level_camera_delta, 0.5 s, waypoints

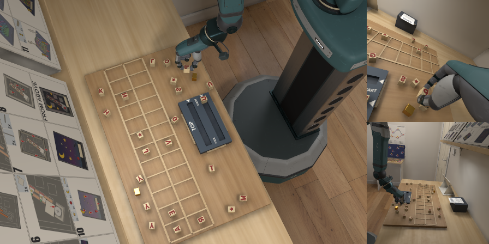R 37 1122 676, -2 99 -15, -100 -1 6, 7, tips 15 31 125, 15 63 126, 7 44 71. Base. Camera 1206, 2 92 39, 100 -2 0

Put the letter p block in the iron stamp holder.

R555508401510456501493t500503500i500498500m500500500 B500500500
